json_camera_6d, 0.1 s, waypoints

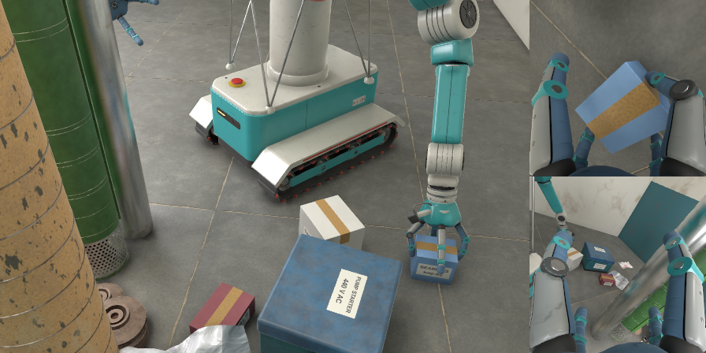R -317 -376 1101, 62 54 -58, -77 55 -32, 126, tips 0 -73 123, 72 0 123, 0 72 123, -72 0 123. L 380 170 1047, 2 96 28, -98 -4 22, 80, tips 0 49 123, 76 0 122, 0 -44 123, -77 0 122. Camera 840, 0 -79 -61
{"right": {"position": [-0.317, -0.376, 1.101], "rotation": [-0.148, -0.640, -0.754, -0.773, 0.551, -0.315], "gripper": 0.126, "thumb": [0.000, -0.073, 0.123], "index": [0.072, 0.000, 0.123], "middle": [0.000, 0.072, 0.123], "ring": [-0.072, 0.000, 0.123]}, "left": {"position": [0.380, 0.170, 1.047], "rotation": [-0.220, 0.280, -0.934, -0.975, -0.040, 0.218], "gripper": 0.080, "thumb": [0.000, 0.049, 0.123], "index": [0.076, 0.000, 0.122], "middle": [0.000, -0.044, 0.123], "ring": [-0.077, 0.000, 0.122]}}

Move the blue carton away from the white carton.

{"right": {"position": [-0.317, -0.375, 1.101], "rotation": [-0.147, -0.640, -0.754, -0.773, 0.550, -0.316], "gripper": 0.126, "thumb": [0.000, -0.073, 0.123], "index": [0.072, 0.000, 0.123], "middle": [0.000, 0.072, 0.123], "ring": [-0.072, 0.000, 0.123]}, "left": {"position": [0.380, 0.171, 1.049], "rotation": [-0.224, 0.281, -0.933, -0.974, -0.040, 0.222], "gripper": 0.062, "thumb": [0.000, 0.048, 0.125], "index": [0.075, 0.000, 0.122], "middle": [0.000, -0.040, 0.125], "ring": [-0.075, 0.000, 0.122]}}
